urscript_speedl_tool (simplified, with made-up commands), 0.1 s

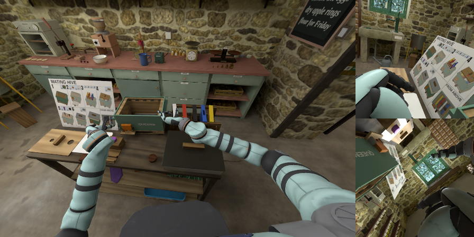R -50 410 468, -25 -4 97, -96 -6 -26, 60, tips 13 -11 103, 13 88 104, 5 36 63. L -357 433 384, 2 54 84, 100 0 -2, 53, tips 13 5 105, 13 -84 105, 5 -37 62. Base. Head -6 45. Camera 1566, 0 71 71, 100 0 0

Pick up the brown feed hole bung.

right: speedl(in_tool([0.424, 0.226, -0.098, 0.30, 1.21, 0.26]), a=5)
right: rq_move(65)
right: set_thumb([0.000, 0.000, 0.000])
right: set_index([0.000, 0.000, 0.000])
right: set_middle([0.000, 0.000, 0.000])
left: speedl(in_tool([0.000, 0.000, 0.000, 0.00, 0.00, 0.00]), a=5)
left: rq_move(86)
left: set_thumb([0.000, 0.000, 0.000])
left: set_index([0.000, 0.000, 0.000])
left: set_middle([0.000, 0.000, 0.000])
set_base([0.000, 0.000, 0.00])
set_head([0.00, 0.00])
